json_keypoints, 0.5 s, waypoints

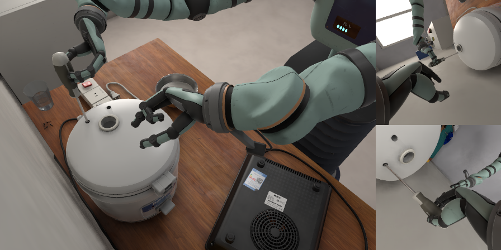R 742 -271 397, 97 25 -9, -25 97 -6, 23, tips 14 20 105, 20 56 106, 5 55 105. L 724 -46 427, 85 -25 -47, 28 96 0, 15, tips 13 -20 104, 13 -59 105, 5 -37 62. Camera 834 185 778, -39 -45 -80, -76 65 1
{"right": {"points": [626.0, -300.5, 407.1, 747.3, -291.7, 397.9, 736.4, -250.0, 395.3], "thumb": [13.8, 19.9, 104.6], "index": [19.9, 55.9, 105.6], "middle": [5.3, 55.4, 105.2]}, "left": {"points": [621.8, -16.5, 482.9, 728.6, -29.4, 426.7, 718.6, -63.3, 426.7], "thumb": [12.8, -19.9, 104.4], "index": [12.6, -59.0, 105.0], "middle": [5.0, -36.8, 62.5]}}

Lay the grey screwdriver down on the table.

{"right": {"points": [626.9, -298.8, 415.3, 746.3, -283.0, 405.5, 739.1, -255.5, 403.7], "thumb": [17.1, 38.0, 99.6], "index": [18.8, 46.7, 103.3], "middle": [5.2, 48.5, 102.6]}, "left": {"points": [622.3, -16.7, 482.6, 729.0, -29.8, 426.4, 719.1, -63.4, 426.4], "thumb": [13.0, -19.9, 104.4], "index": [12.4, -59.2, 105.0], "middle": [5.0, -36.7, 62.8]}}
